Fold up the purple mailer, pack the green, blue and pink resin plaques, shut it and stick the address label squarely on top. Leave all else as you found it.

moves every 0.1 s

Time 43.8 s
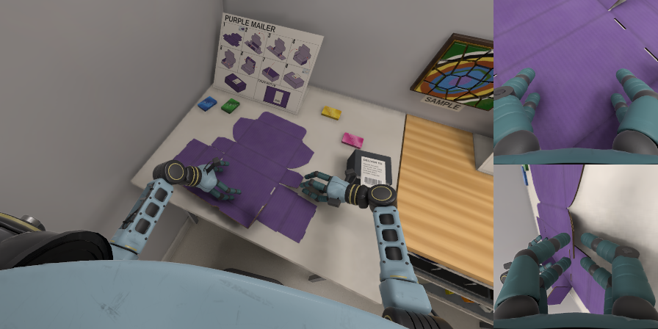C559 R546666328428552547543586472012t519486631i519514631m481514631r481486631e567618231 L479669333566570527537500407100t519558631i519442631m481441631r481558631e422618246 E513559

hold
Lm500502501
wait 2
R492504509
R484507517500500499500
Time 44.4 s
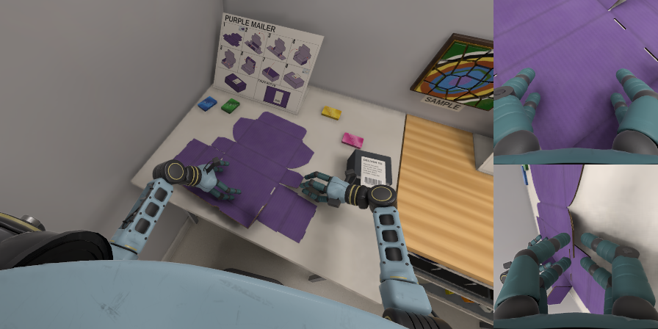C559 R545666328428552547543586472012t519486631i519514631m481514631r481486631e567618231 L479668333566570527537500407100t519558631i519442631m481442631r481558632e422618246 E513559

R474509524498499497500
R470507524498497493500
R476503516506491488500 Lr500499500
R486500506517484484500
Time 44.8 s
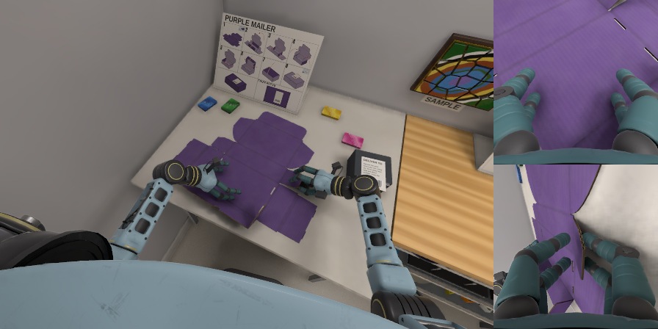C559 R537669335430556544549583473012t519486631i519514631m481514631r481486631e564617238 L479668333566570527537500407100t519558631i519442631m481442631r481558631e422618246 E513559

R494498499526479482500
R497497495530476482500
R498496493532474483500i500499500
R499495491533472484500r500501500
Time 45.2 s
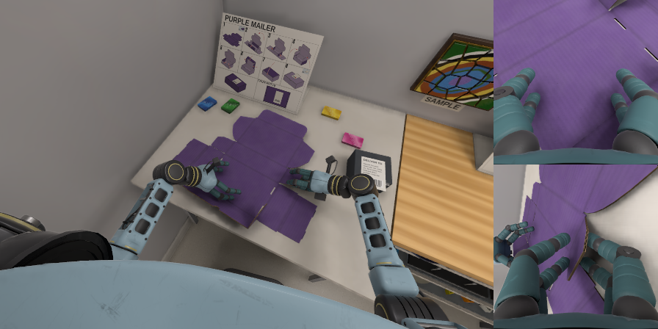C559 R536668334430556544567573514015t519486631i519517632m481514631r481483632e566618237 L479669333566570527538500407100t519558631i519442631m481442631r481558631e422618246 E513559

R500495490533470484500i500496499r500503499
R500495489534469483500i500493499r500506498 Lm500503500
R500496490534468483500i500490498r500508497 L499513497
R500496491535467483500i500487497r500512496
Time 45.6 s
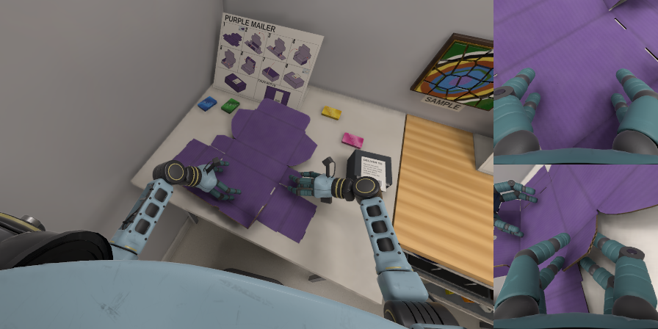C559 R536666330426553541566545560022t519486631i519525634m481514631r481477633e569617235 L479669333566570527538500407100t519558631i519442631m481442631r481559631e422618246 E513559

R500497493535466484500i500483496r500514496 L499513497
R499497494534467484500i500486496r500503499 Lm500502501r500498502
R497497494531468486500t499503499i500485496r500499501
R494496494529470489500t498505498i500484495r500497501 Lm500502502
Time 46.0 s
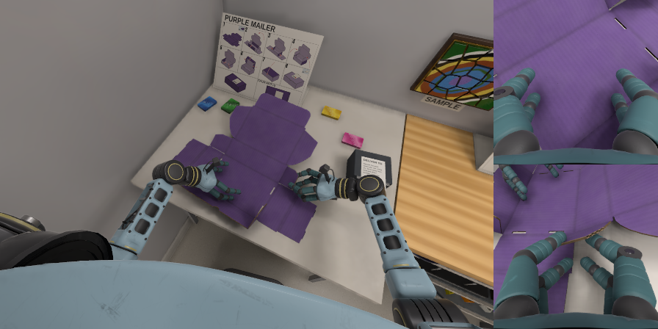C559 R537666327423554534543506590023t520480633i519519632m481514631r481488630e573616236 L478669333566570527538500408100t519558631i519442631m481442630r481559631e422618245 E513559

R492496493526470491500t498508497i500484495
R492497494525471492500t498510497i500483495 Lm500503502r500498501
R491498494523473494500t498512496i500483495
R490499495521474496500t498514495i500483495
